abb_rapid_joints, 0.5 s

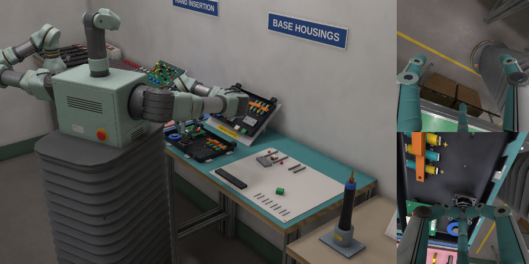R joints 74 24 -84 106 -143 115 83, 451 -64 831, 0 0 -100, -76 65 0, 9, tips 0 -13 132, 11 7 132, -10 6 132. L joints 113 97 -79 138 -128 151 -72, 220 422 1040, 0 0 -100, 56 -83 0, 142, tips 0 82 147, 71 -41 147, -71 -41 147. Torso joints 329. Base. Camera -1076 -988 1711, 78 44 -44, 48 -88 -2
T_ROB_R: MoveAbsJ [73.7,23.7,-83.7,105.7,-142.6,114.6,83.4], vmax, fine, tool0;
T_ROB_R: g_MoveTo 9.1;
T_ROB_R: Set_thumb [0.0,-13.0,131.8];
T_ROB_R: Set_index [11.3,6.7,131.9];
T_ROB_R: Set_middle [-10.1,5.7,131.9];
T_ROB_L: MoveAbsJ [113.2,96.7,-78.7,138.4,-127.6,151.1,-71.6], vmax, fine, tool0;
T_ROB_L: g_MoveTo 142.1;
T_ROB_L: Set_thumb [0.0,82.0,146.6];
T_ROB_L: Set_index [71.1,-41.0,146.5];
T_ROB_L: Set_middle [-71.1,-41.0,146.5];
Set_torso [328.8];
Set_base [0.0,0.0,0.0];

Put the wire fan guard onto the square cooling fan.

T_ROB_R: MoveAbsJ [71.8,22.8,-84.2,104.1,-143.8,112.7,83.7], vmax, fine, tool0;
T_ROB_R: g_MoveTo 0.0;
T_ROB_R: Set_thumb [0.0,-8.9,129.7];
T_ROB_R: Set_index [5.7,3.5,128.1];
T_ROB_R: Set_middle [-4.8,2.8,128.2];
Set_base [0.1,-0.1,0.0];
